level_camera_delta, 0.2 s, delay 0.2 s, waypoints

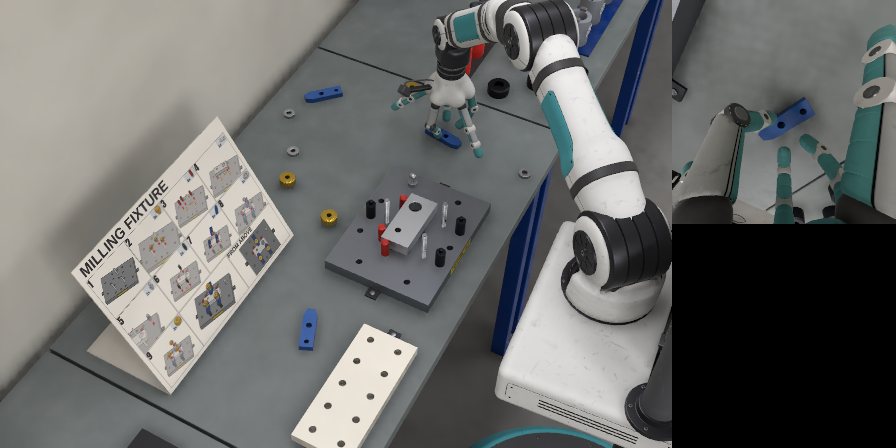R 205 1456 1523, 0 100 -1, 67 1 75, 41, tips 0 -29 147, 113 -37 129, 17 23 147, -16 23 147, -112 -37 129. Base. Camera 1497, -2 76 65, 100 2 0

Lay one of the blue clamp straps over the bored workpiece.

R500502500500500500501t500500500i501500499m500500500r500500500l500500500 B500500500
